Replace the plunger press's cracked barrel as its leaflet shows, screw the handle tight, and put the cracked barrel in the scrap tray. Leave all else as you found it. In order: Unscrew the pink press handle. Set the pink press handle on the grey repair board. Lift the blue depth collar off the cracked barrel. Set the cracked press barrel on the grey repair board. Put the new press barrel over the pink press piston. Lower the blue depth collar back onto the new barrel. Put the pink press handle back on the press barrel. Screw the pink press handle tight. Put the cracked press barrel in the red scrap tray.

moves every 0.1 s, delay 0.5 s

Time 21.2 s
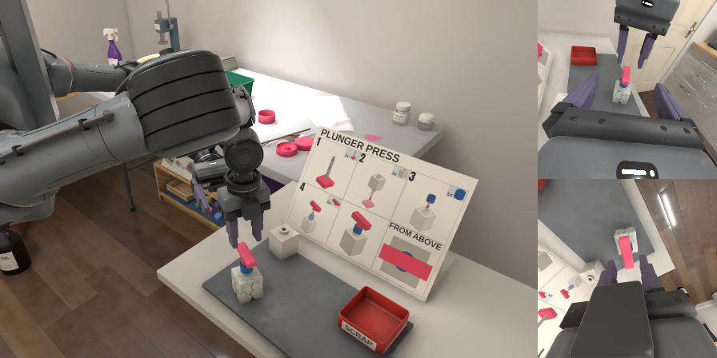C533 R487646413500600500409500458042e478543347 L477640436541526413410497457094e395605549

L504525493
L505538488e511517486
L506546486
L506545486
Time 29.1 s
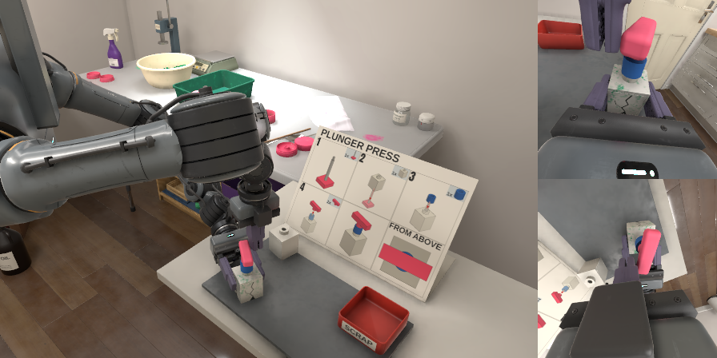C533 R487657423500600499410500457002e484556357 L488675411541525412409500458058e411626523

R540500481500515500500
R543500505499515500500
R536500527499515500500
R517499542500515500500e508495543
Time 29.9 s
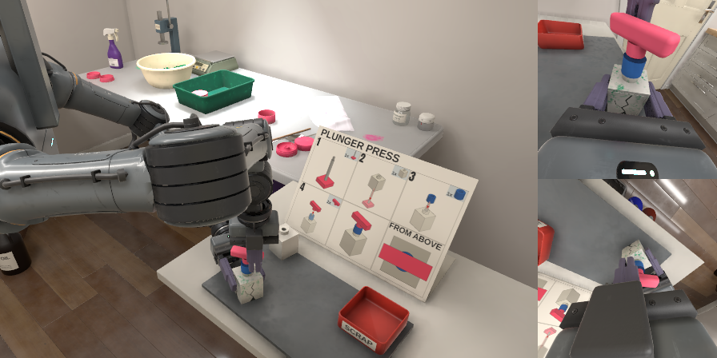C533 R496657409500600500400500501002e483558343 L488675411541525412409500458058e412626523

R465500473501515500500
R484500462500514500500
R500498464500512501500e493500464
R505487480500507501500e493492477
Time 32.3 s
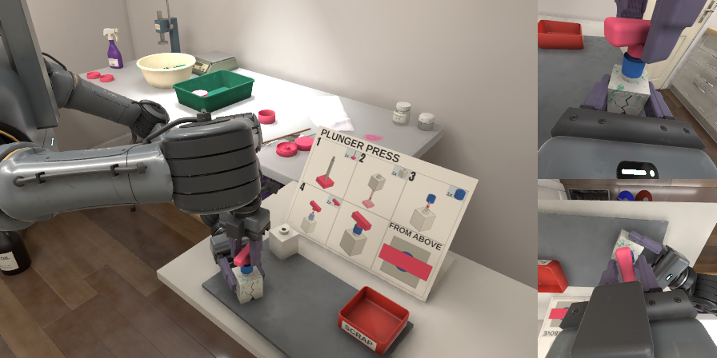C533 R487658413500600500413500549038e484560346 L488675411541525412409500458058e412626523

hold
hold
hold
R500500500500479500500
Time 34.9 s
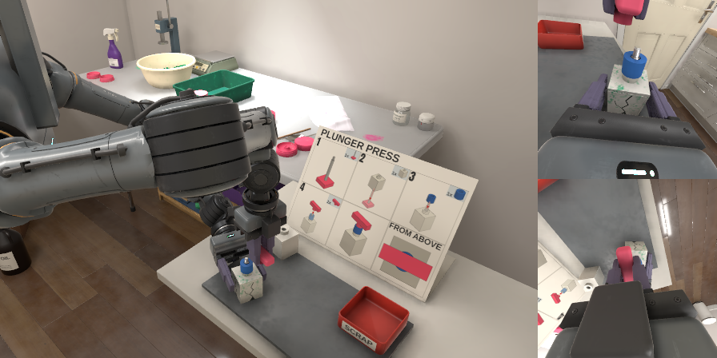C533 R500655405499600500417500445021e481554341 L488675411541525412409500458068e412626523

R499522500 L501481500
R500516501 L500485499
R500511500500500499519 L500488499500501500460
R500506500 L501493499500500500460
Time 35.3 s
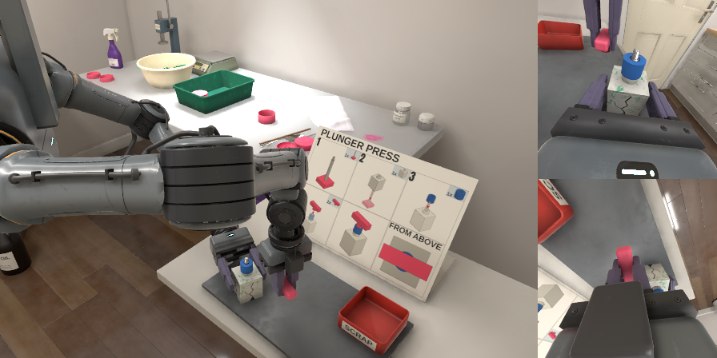C533 R508671400500600500410500456021e483563342 L488674411541525412409500458067e412626523

L500498500500500500460
L499501500500500500460
L500500500500500500460
L500500500500500500469
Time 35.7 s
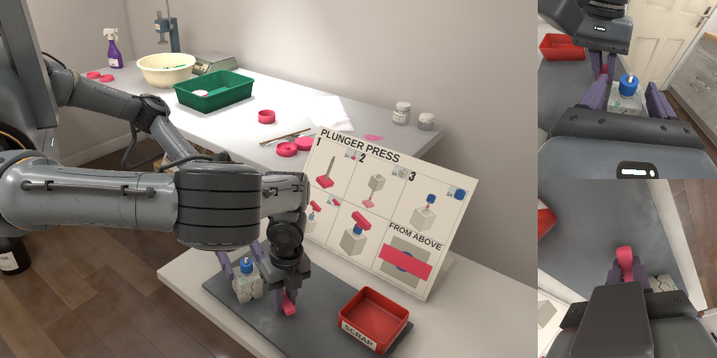C533 R508682401500600500409500458021e485572343 L488665411541526412409500458067e413622526

hold
hold
hold
hold
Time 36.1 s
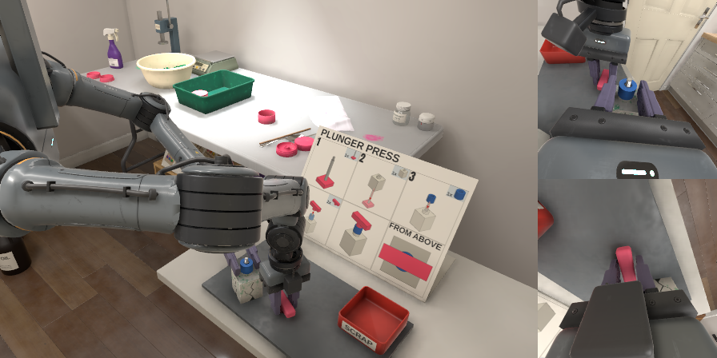C533 R508683401500600500409500458040e485572344 L488664411541526412409500458027e413622526

R500489500 L501492500
R500477500500500500536 L501484500
R500464500 L501477500
R499456501 L498473500
R497451502500500501500 L492478503
R491452506 L483487507
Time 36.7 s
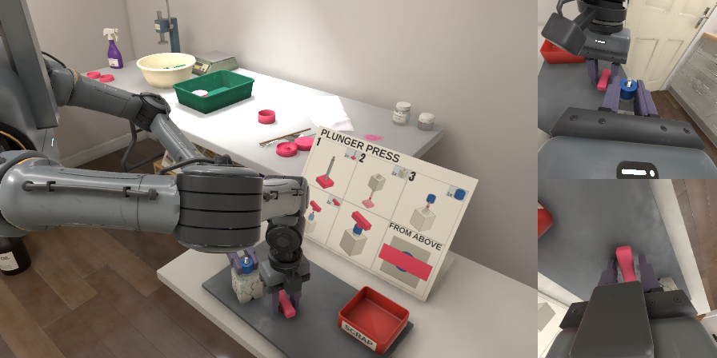C533 R508682400500600500409500458040e485571343 L488664411540526412409500458027e413621527

R477467514 L472494513e483493520
R465485521 L462498516
R463497522 L458499519
R470501518e503497514 L459499517
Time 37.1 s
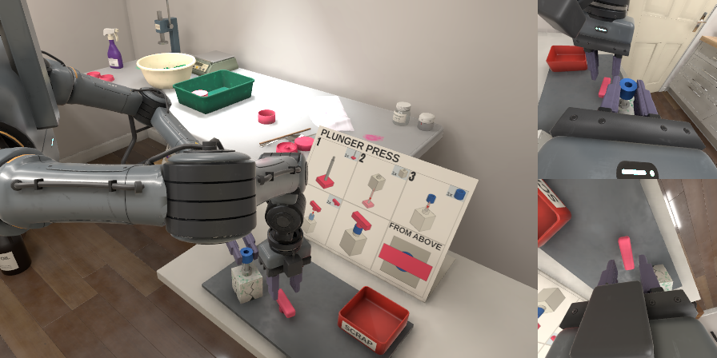C533 R507665401501600500409501458048e482562339 L488653411541526412409500458027e413617530

R478502513e502497513 L467499514
R484503510 L476500510
R491502505 L487500505
hold
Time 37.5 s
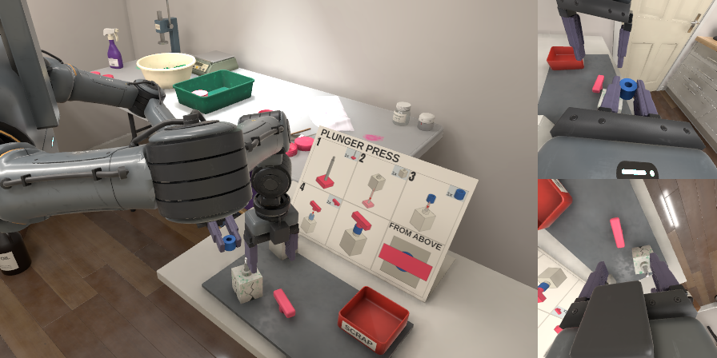C533 R496653408500600500409500458076e482557341 L474651417541526412409500458027e402615540

hold
hold
hold
R500512500500500500492
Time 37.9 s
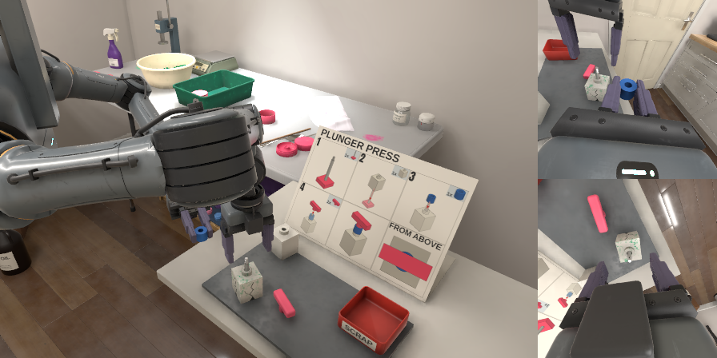C533 R488654413500600500409500458076e483556345 L462651422541526412409500458026e394614545

R500525501 L500500500
R500531501
R500531500
R500527500
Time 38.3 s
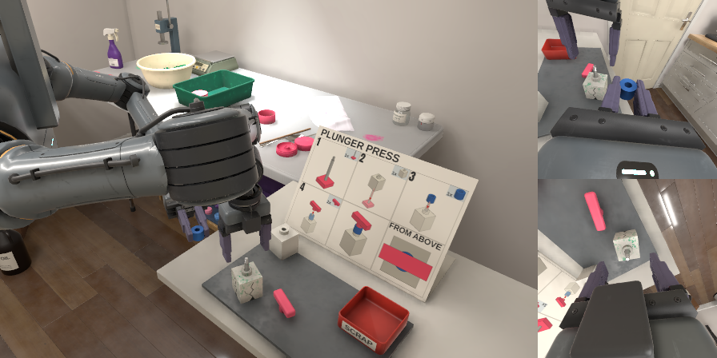C533 R487654413500600500409500458076e483556345 L461651422540526412409500458026e393614546

R500522500
R500517500
R500512500
R500506500
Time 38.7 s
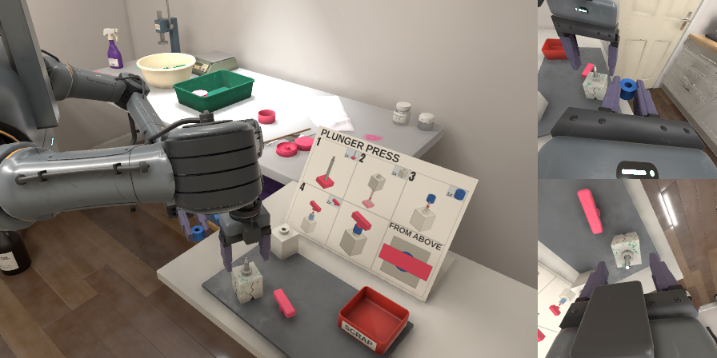C533 R487665413500600500409499458068e485564348 L461651423540526412409500458026e393614546

R500502500
hold
R500500500500500500460
R500500500500500500460
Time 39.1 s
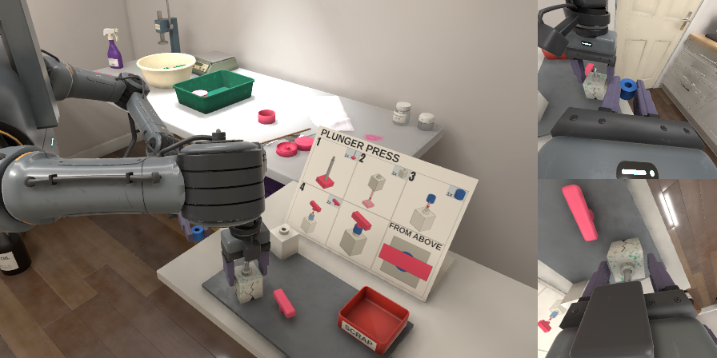C533 R487674413500600500409500458068e486568349 L461651422540526412409500458026e393614546

R500500500500500500460
hold
R500500500500500500460
R500500500500500500490
R500500500500500500490
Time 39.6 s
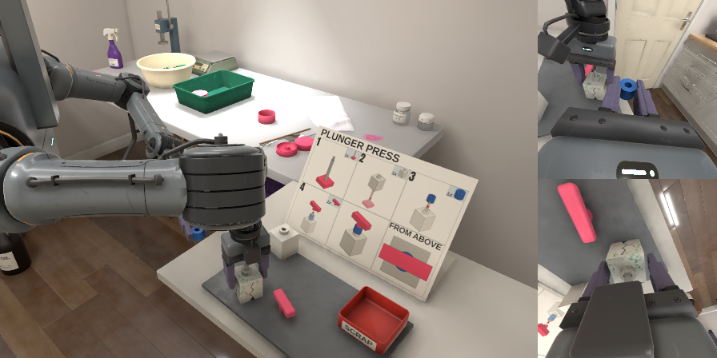C533 R487675413500600500409500458068e486569350 L461651422540526412409500458026e393614546

R500500500500500500490
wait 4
R500492500
R500482500
R500472500e497482494
R500465500e495477494
R500458500e494476492
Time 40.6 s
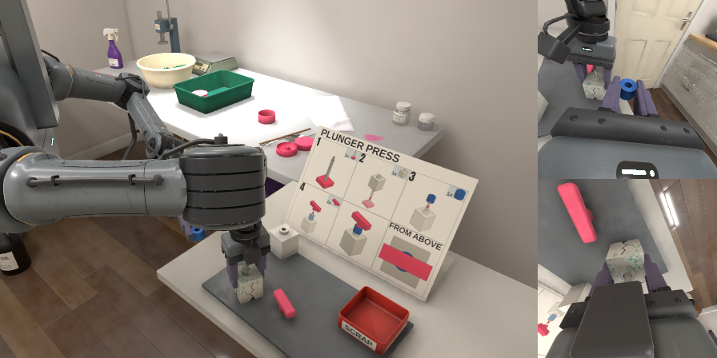C533 R487675413500600500409500458054e486569350 L461651422540526412409500458026e393614546

R500455500e493476493
R501460500e493478495
R500470500e494483496
R500484500
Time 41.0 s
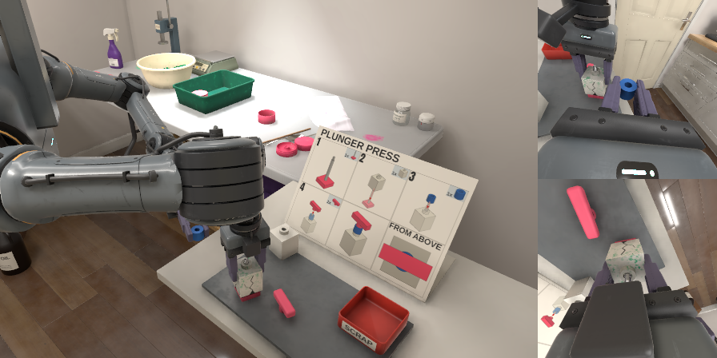C533 R487666413500600500409500458054e484562347 L461651423541526412409500458026e393614546

hold
hold
hold
R512501505
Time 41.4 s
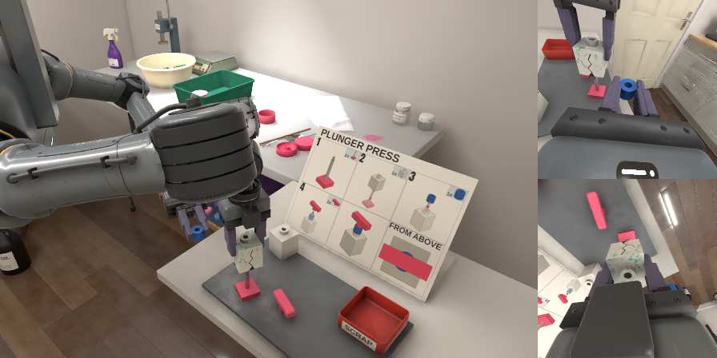C533 R487648413500600500409500458054e481552344 L461651422540526412409500458026e393614546

R525502511
R536503516
R543506518
R542516518
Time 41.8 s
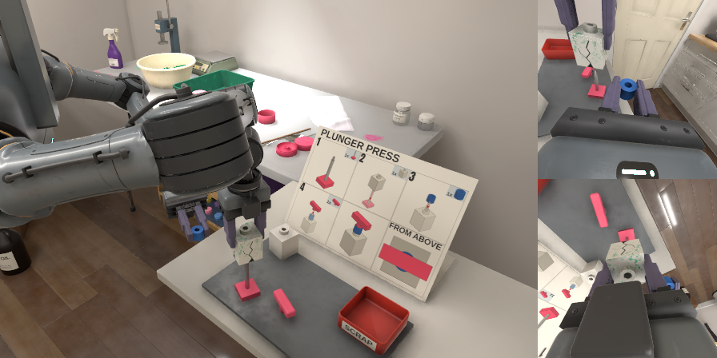C533 R487645413500600500409500458054e481552344 L461651423540526412409500458026e393614546

R536526515
R520536508
R506541503
R500538500
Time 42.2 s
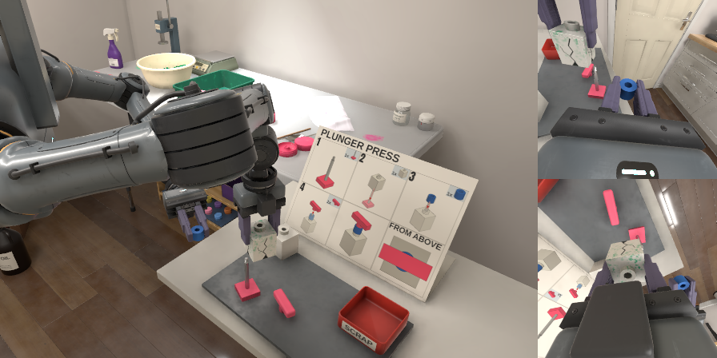C533 R499646418499600500409499458054e483554353 L461651422541526412409500458026e393614546

R500530499
R501522500
R500516500
R500512500e500503505
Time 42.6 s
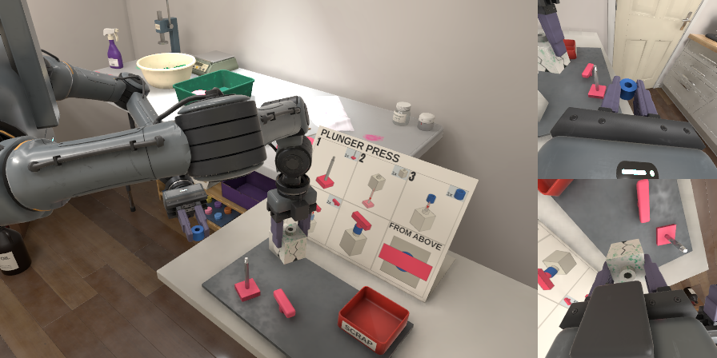C533 R512659424499600500409499458054e486562361 L461651423541526412409500458026e393614546

R500510500500500500517e500501504
R500505500e500501502
Re500501500
hold
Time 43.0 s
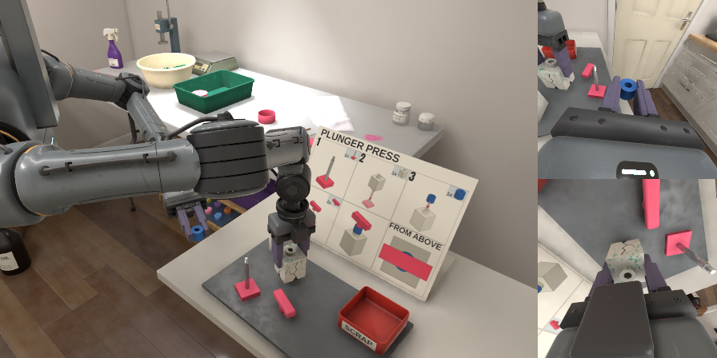C533 R512672424500600500409500458054e487569363 L461651422540526412409500458026e393614546

hold
hold
hold
hold
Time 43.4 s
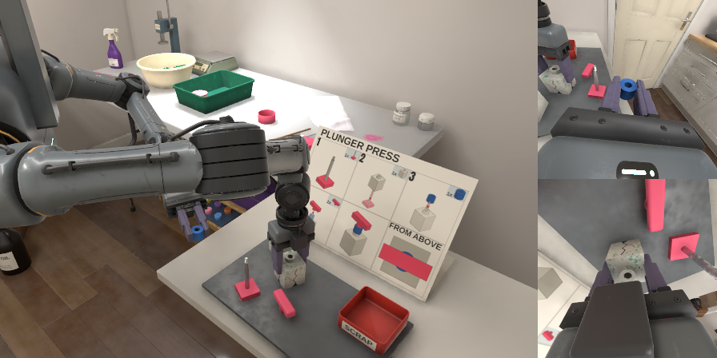C533 R512675424500600500409500458054e486569364 L461651423540526412409500458026e393614546

hold
hold
R500490500
R500478501500499500508
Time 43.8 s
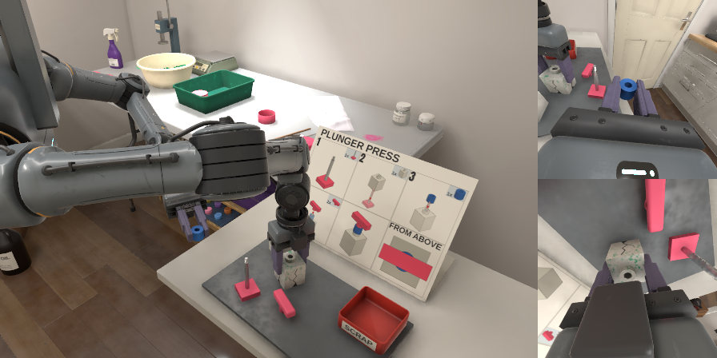C533 R512675424500600500409500458066e486569364 L461651422540526412409500458026e393614546

R500468507500495500500
R498466515500492500500
R496476529500490500500
R495490540500489500500
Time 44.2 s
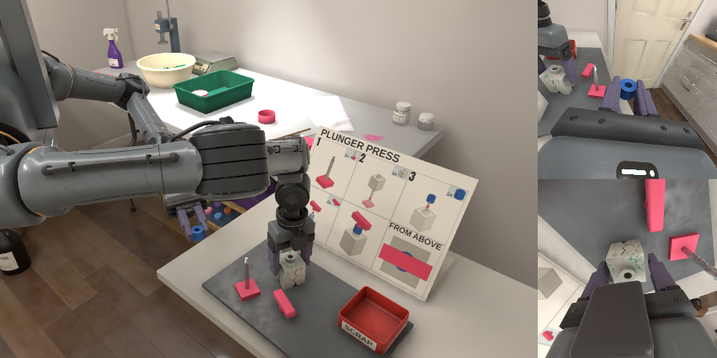C533 R511673424500600500409500458071e486568364 L461651423540526412409500458026e393614546

R495498540500491500500
R496500533500495500500
R497502524
R498503518
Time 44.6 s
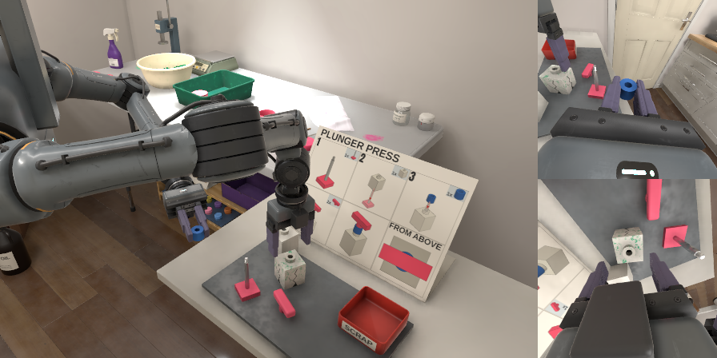C533 R511660430500600500414500449079e485561368 L461651422541526412409500458026e393614546

R499502510500500500500
hold
hold
hold
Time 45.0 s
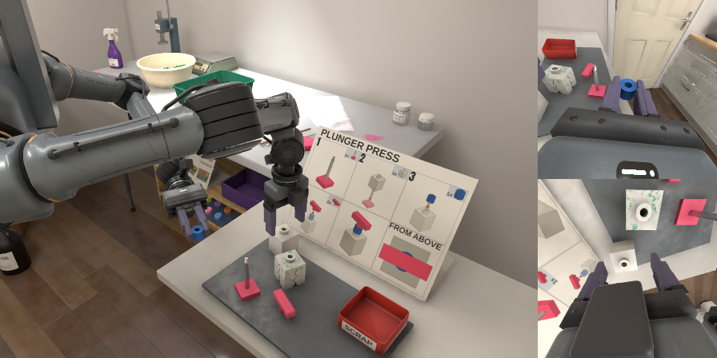C533 R509660445500600500419500441079e483562382 L461651422540526412409500458026e393614546

R500512500500500500489
R501524500
R500527500
R500522500
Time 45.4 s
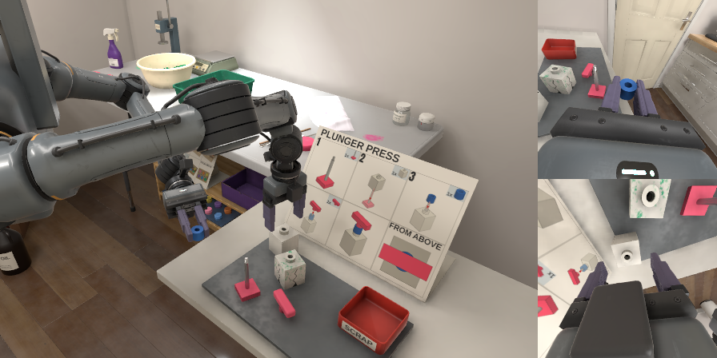C533 R509661448500600500419500441079e482563385 L461651422540526412409500458026e393614546

R500518500
R500514500
R500507500
hold
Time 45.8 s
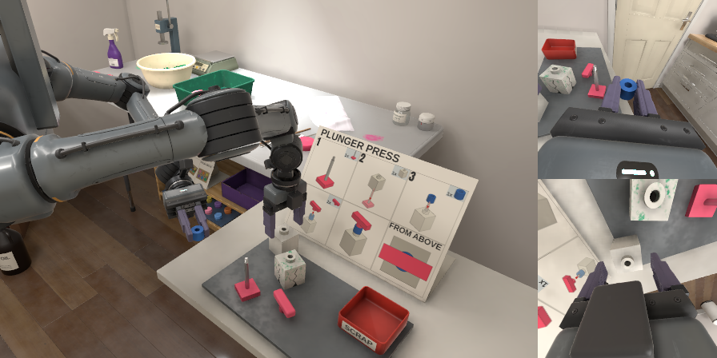C533 R509669448500600500419500441067e483568386 L461651422540526412409500458026e393614546

hold
R500500500500500500460
R500500500500500500460
R500500500500500500460
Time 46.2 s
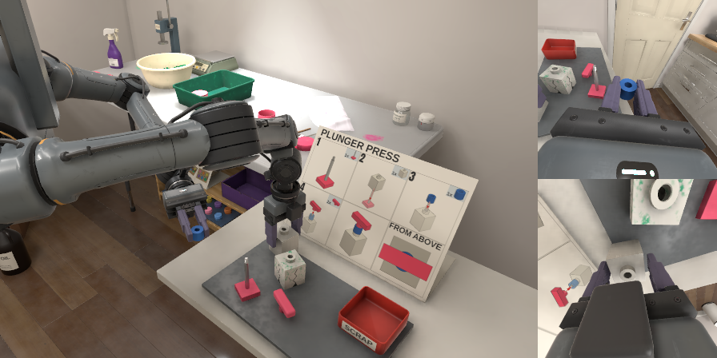C533 R509675448500600500419500441068e483572387 L461651422540526412409500458026e393614546

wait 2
R500500500500500500460
R500500500500500500490
R500500500500500500490
R500500500500500500490
hold
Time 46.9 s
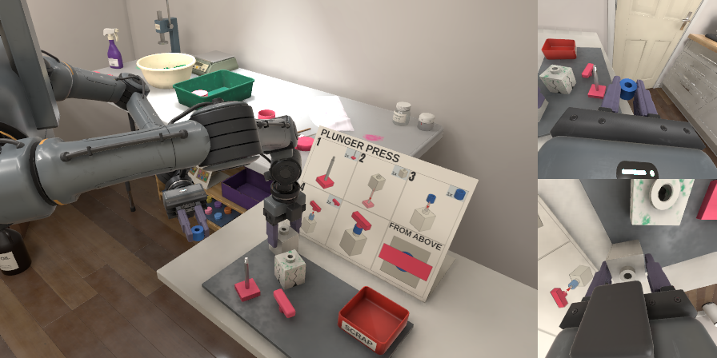C533 R509675448500600500419500441054e483572387 L461651422540526412409500458026e393614546

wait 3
R500487500
R500472500
R501457500500502500500
R500448499500504500500
R495446492500505500500
R488452480500507501500
R478471465500508501500
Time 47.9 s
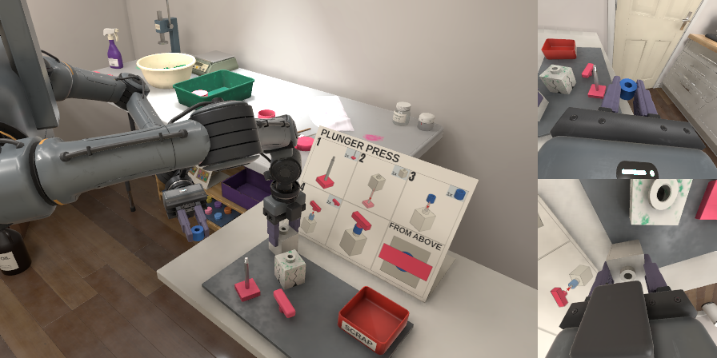C533 R509671448500600500419500441053e483568386 L460651423540526412409500458026e393614546

R471490453499508500500e501484449
R468500450499506500500e497483450
R471501454500505501500
R476502463
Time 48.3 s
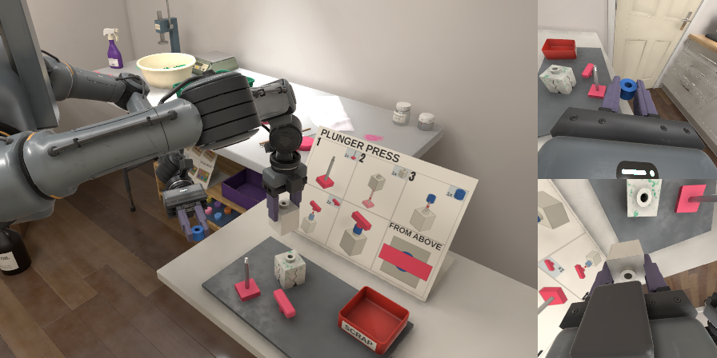C533 R507649445500600501416501446053e482555377 L461651423540526412409500458026e393614546

R482502472
R487503480
R491504486
R495503492
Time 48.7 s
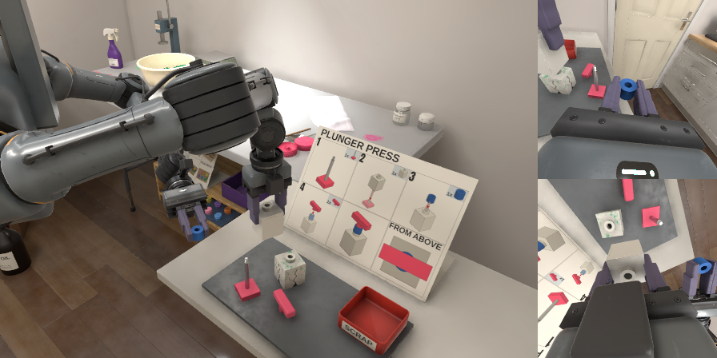C533 R495644426501600500410501456053e482549355 L461651422540526412409500458026e393614546

hold
hold
hold
R501511500
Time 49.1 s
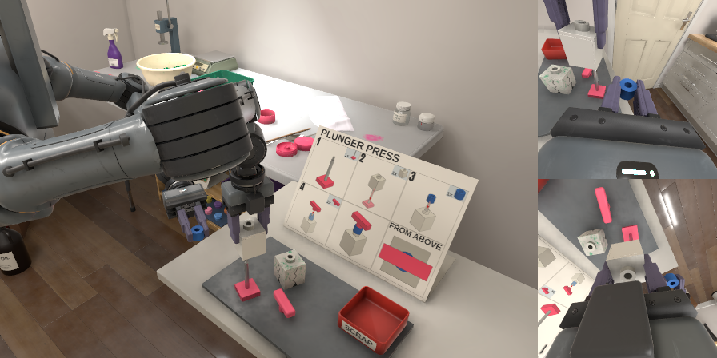C533 R488645414500600500410500457053e480550345 L461651422540526412409500458026e393614546

R501523500
R500531501
R500533501
R500526500e504512506
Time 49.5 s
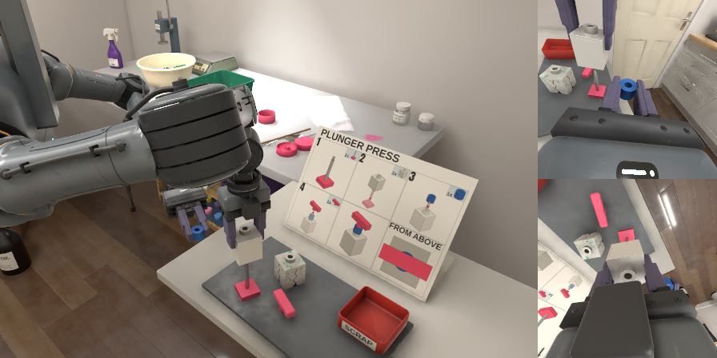C533 R487645413500600500410500457053e480550344 L461651423540526412409500458026e393614546

R500517500e502505505
R501512500e502506503
R500512500
R500513500
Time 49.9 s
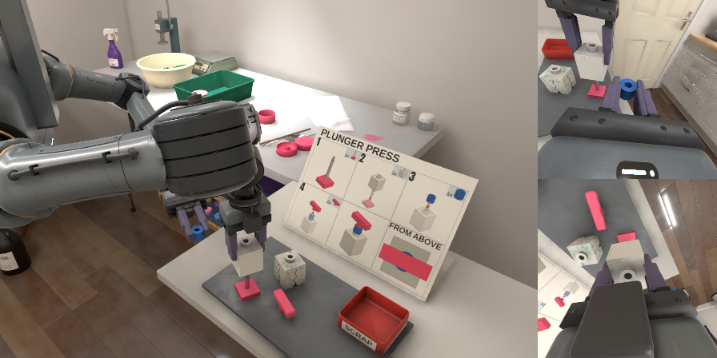C533 R487658413500600500410500457053e483557347 L461651422540526412409500458026e393614546

R500513500
R500513500
R500513500
R500512500
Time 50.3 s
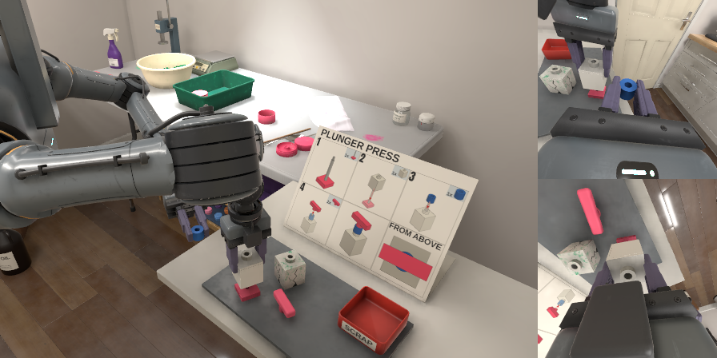C533 R487665413500600500410500457053e484560349 L461651423541526412409500458026e393614546

R500510500
R500508500
R500507500
R500504500
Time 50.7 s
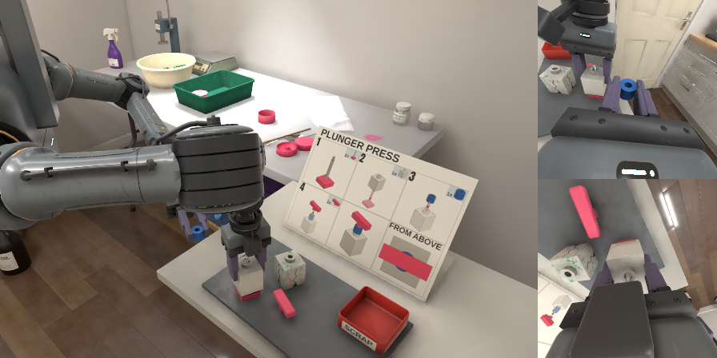C533 R487671413500600500410500457053e485564350 L461651422540526412409500458026e393614546

hold
hold
R500501500500500500517
hold
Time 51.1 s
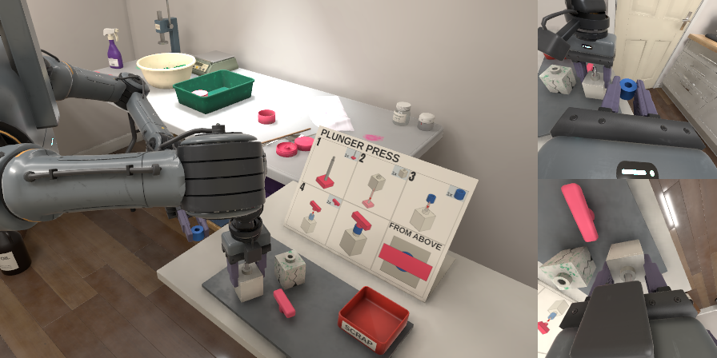C533 R487675413500600500410500457053e486566351 L461651422540526412409500458026e393614546

hold
hold
hold
hold
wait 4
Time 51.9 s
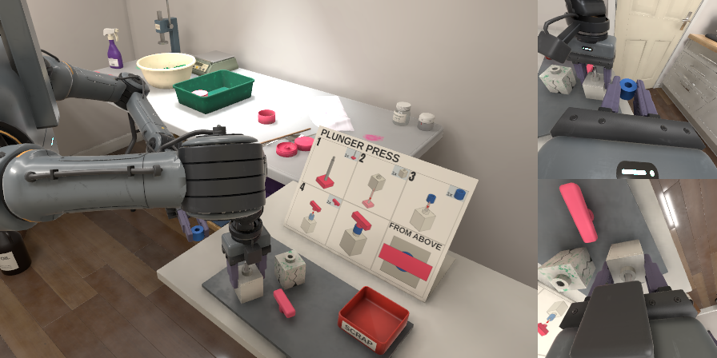C533 R487675413500600500410500457069e486566351 L461651422540526412409500458026e393614546

R500488500
R500475500 L502500500
R502464499 L510500497
R506458496500500500474e492474490 L520501493
R521465487 L531501489
R535480478 L539501487500499500500
R540500475499501500500 L539502488
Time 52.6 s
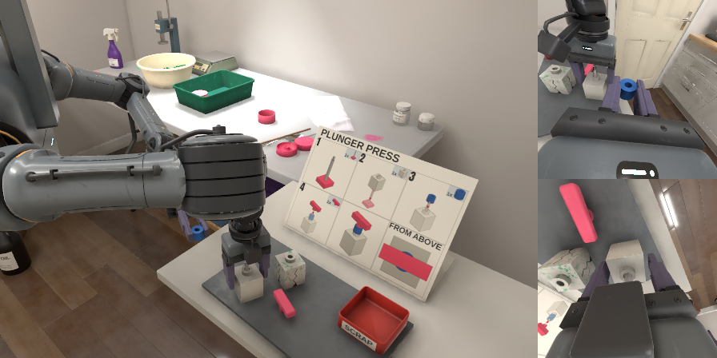C533 R487671413500600500410500457070e485563349 L461651423540526412409500458026e393614546

R537516477 L535502489
R524527485 L528502490
R512530492 L521502490
R504527497 L513503490
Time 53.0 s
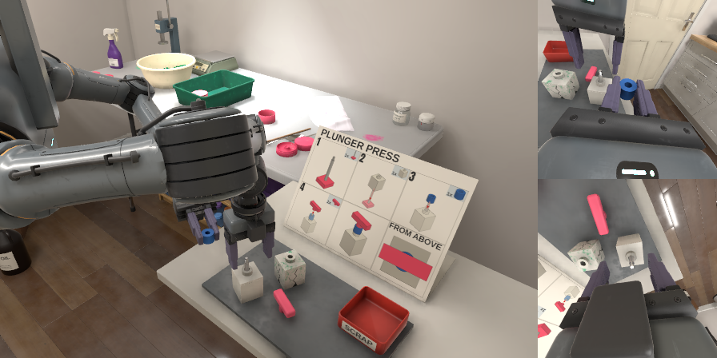C533 R491657411500600500410500457070e482556345 L469651420540525412409500458026e399615542

R502520499 L507503490
R501511500 L503502494
hold
hold
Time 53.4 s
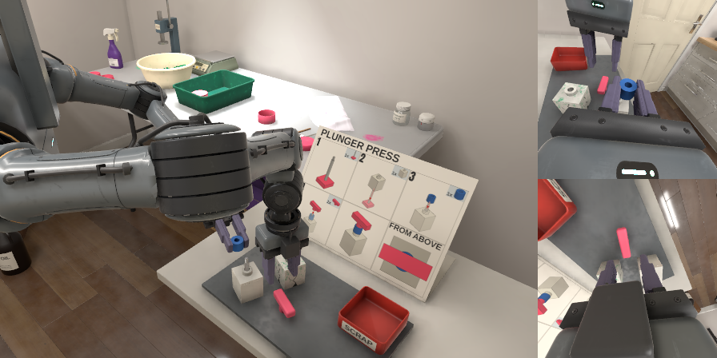C533 R507664401500600499409499458044e483561341 L485652414541525412409500458026e411616532

L500500500
R500501500500500500492
R500510500 L500504500
R500519500500501500500 L500508501
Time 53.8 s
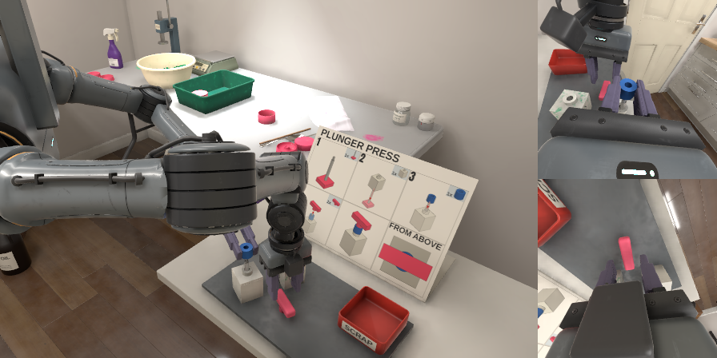C533 R508671400500600499409500458044e483564342 L488653411541526412409500458026e414617529

R499522500 L499510501
R500519500 L499510500
R501515500e502513501 L500511500
R500511500e501512499 L500512500
R500507499e500509499 L500512500
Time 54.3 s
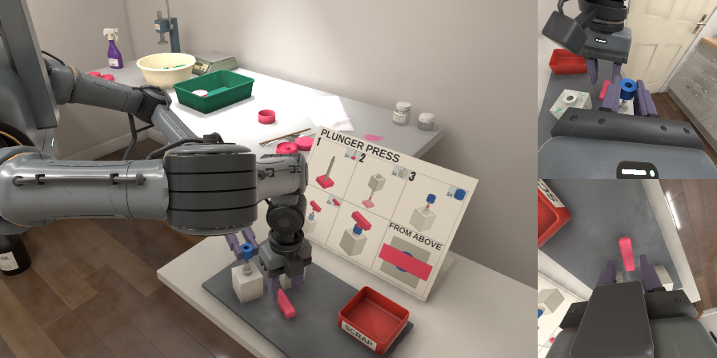C533 R508673401500600500409500458044e484565342 L489654411541526413409500458026e413617529

Re500502499 L500511500
L501508500
L501507500
hold
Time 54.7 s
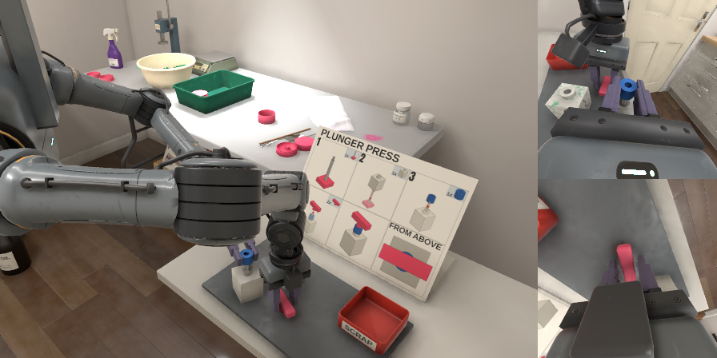C533 R508681401500600499409500459036e485572344 L488659411541525412409500458026e413619528

hold
hold
R500500500500500500464 L500500500500500500540
L500500500500500500540
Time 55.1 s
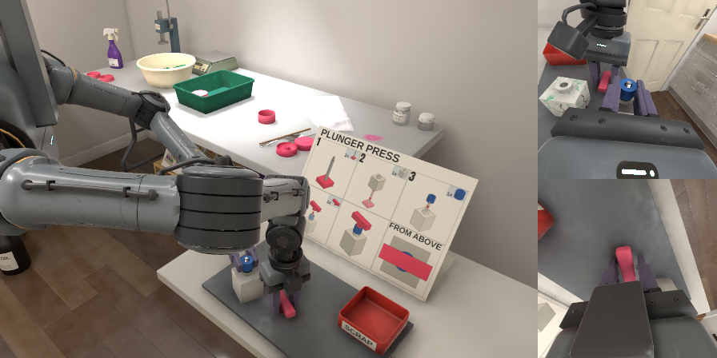C533 R508683400500600500409500459036e485572343 L489663411541526412409500458026e412621526

L500500500500500500540
L500500500500500500540
L500500500500500500527
hold
hold
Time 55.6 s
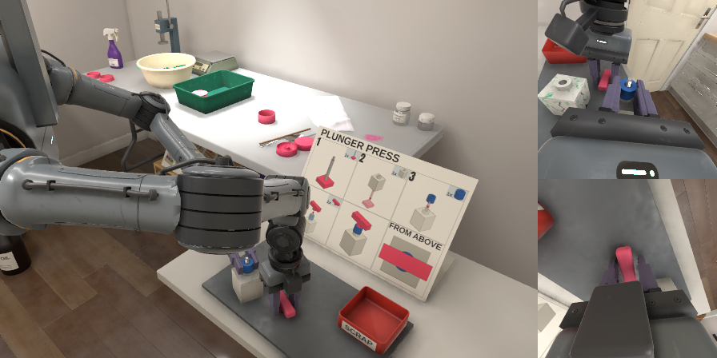C533 R508683400500600500409500459036e485572343 L488664411541526413409500458026e412621526

hold
hold
hold
hold
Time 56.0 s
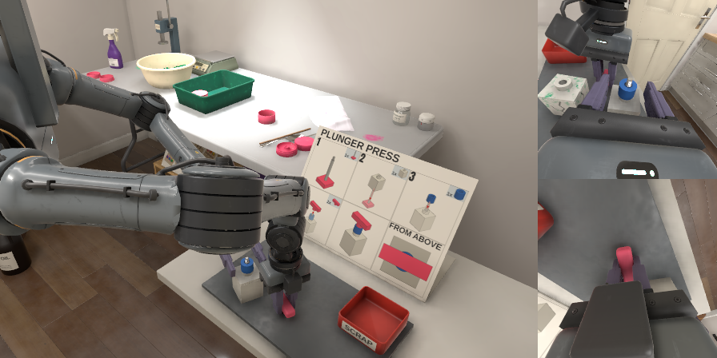C533 R508683400500600500409500459021e485572343 L488664411541526413409500458066e412621526

hold
R500487500 L500510500
R500472500 L499519501
R501456500 L499521500
R498447501500499501500 L500518500
R490447507 L500515501
R480455513 L500512501
R470474519500499500500 L499507501
